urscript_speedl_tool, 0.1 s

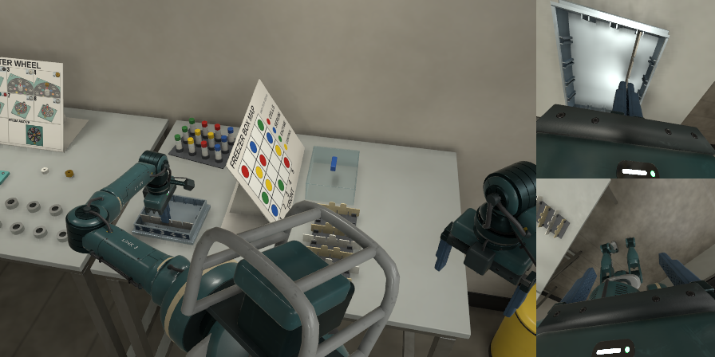R 311 676 479, 0 100 0, 69 0 -72, 110. L -316 1075 1005, 0 100 1, -24 1 -97, 1. Base. Camera 1122, -1 68 73, 100 2 0

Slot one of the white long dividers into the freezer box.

speedl(in_tool([0.000, 0.000, 0.000, 0.00, 0.00, 0.00]), a=5) # right
rq_move(0) # right
speedl(in_tool([0.000, 0.000, 0.000, 0.00, 0.00, 0.00]), a=5) # left
rq_move(227) # left
set_base([0.000, 0.000, 0.00])
